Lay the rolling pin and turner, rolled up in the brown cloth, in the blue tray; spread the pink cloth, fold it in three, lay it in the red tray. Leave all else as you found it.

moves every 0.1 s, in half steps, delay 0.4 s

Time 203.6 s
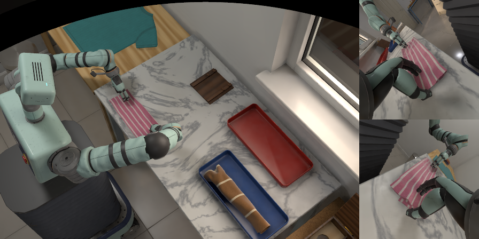C560 R458920472497600502438497578050t513508604i518570605m503571605e466819411 L413920529502600497438503578050t512492604i518430605m503430606e329892557

Rt500503500i500497500m500497500 Lt501496500i500504500m501503500
R498502499t500505500i500495500m500495500 L500504500t501494500i500506500m500505500
R498502501i500495500 L501504498t501495500m500505500
R497502503t500505500i500495500m500495500 L501502496t500494500i500505500m500505500
R497502503t500505500i500495500m500495500 L502502494i500505500m500505500
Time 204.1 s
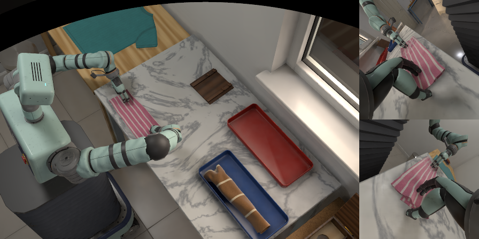C560 R458921472498600503438497579050t513508604i518570605m503571605e466820411 L413921529503600498438504578050t512492604i518430605m503430605e329893556

R497502503t500505500i500495500m500495500 L504504495i500505500
R498502501t500505500i500495500m500495500 L504504495t501495500i500504500m500504500
R498502501t500505500i500495500m500495500 Li500504500m500504500
R497502503t500505500i500495500m500495500 L501504496i500504500m500504500
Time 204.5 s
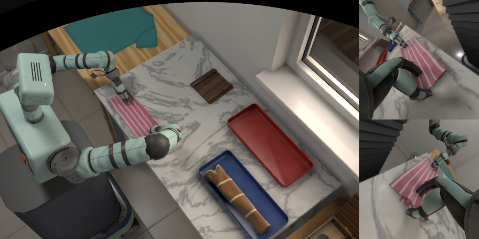C560 R457921472498600503438497579044t512510604i518566605m503566605e466820411 L413921528502600498438503578044t512491604i518435605m503434605e329893556

R497502503t500505500i500495500m500495500 L502504494t500494500i500504500m500504500
R498502501t500505500i500495500m500495500 L502504494i500504500m500504500
R498502501t500505500i500494500m500495500 L503504497t500494500i500504500m500504500
R498502501t500505500i500494500m500495500 L503504497i500504500m500504500
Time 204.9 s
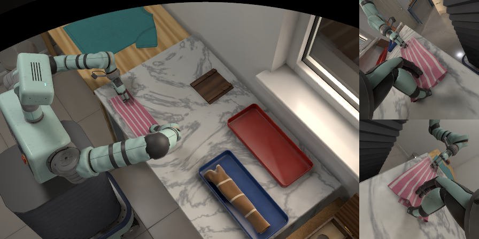C560 R457921473498600503438496579036t512513604i518562605m503561605e466820412 L414921528502600498438503578039t512490604i518439605m503438605e330893556

R498502501t500505500i500494500m500495500 L502504494t500494500i500504500m500504500
R498502501t500505500i500493500m500495500 L502504494t500493500i500504500m500504500
R498502501t500505500i500493499m500495500 L501504496i500504500m500504500
Rt500505500i500492499m500495500 L501504496t501493499i500504500m500504500
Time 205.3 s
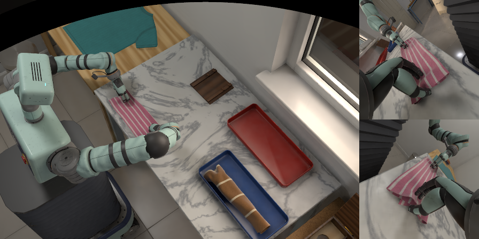C560 R456921474497600503438496578026t512518605i518557606m503556605e466820413 L414921527502600498438503578034t512489605i518443605m503442605e331893556

R498504499t500505500i500498499m500495500 L504504495t501492499i500505500m500505500
R498504501t500505500m500494500 Lt500493500i500505500
R498504501t500506500m500494500 L501504496t500495500i500504500m500504500
R498504501t500507500m500500499 L501504496t500495500i500505500m500504500
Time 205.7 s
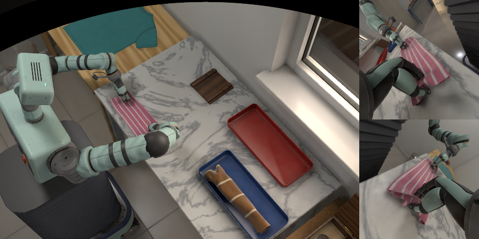C560 R455921475497600503438496578016t513524605i518552606m503551605e466820413 L415921526502600498438503578027t512486605i517447605m503446605e332893556

Rt500506499m500501499 Lt500494500i500505500m500504500
Rt501511497i500495499m501496499 Li500505500m500504500
Rt502517494i499490497m501492498 Lt500494500i500506499m500505500
Rt502522491i499487495m501490497 Lt500494500i500502500m500505500
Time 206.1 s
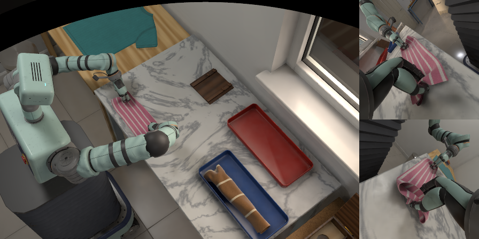C560 R455921475498600503438496578009t513527605i518550605m503547606e466820414 L416921525503600497438504578015t513479605i517452605m503451605e332894556

Lt500493500m500505500
Rm500491496 Lt500494498i500504498m500502499
R499504498 Lt501486496i499510496m501505498
Lt502479492i499515494m501508496
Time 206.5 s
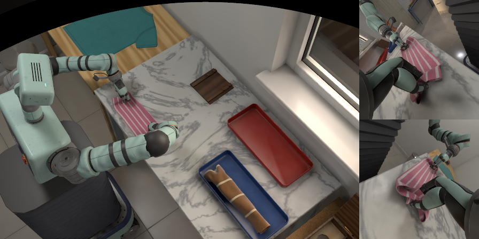C560 R455921475498600503438497579006t513530605i518549605m504547606e466820414 L416921525503600497438504578007t513475605i517456606m503455605e333894555

Lt502477491i498515493m501509496
hold
Lt502478492
hold
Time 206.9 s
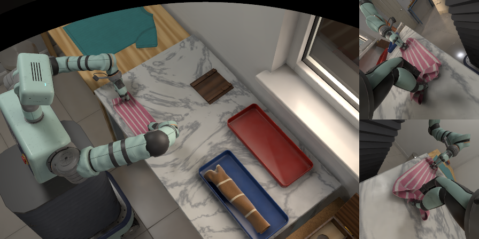C560 R455921476498600503438496578002t511532604i518547604m504546606e466820414 L416921525503600498438504578004t513473605i518457605m503456605e333894555

Li497513494
R501494498 L498494499
R502472499 L500472500
R504450501 L505450504
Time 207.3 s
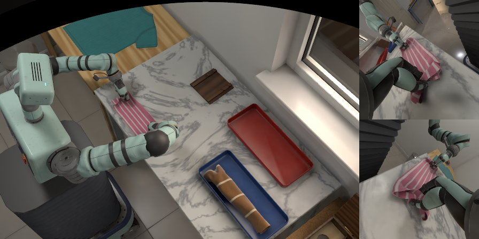C560 R455921476498600503438496578002t511532604i518547604m504546605e466820414 L416921525503600498438503578001t514472605i519459605m504458605e333894556

R505438504 L505438506e522470519
R507434504e486460490 L507434506e526468518
R512430508e488468484 L512430510e529460521
R517428511e491472483 L517426511e534454520
R521426514e491478483 L521424513e536452519
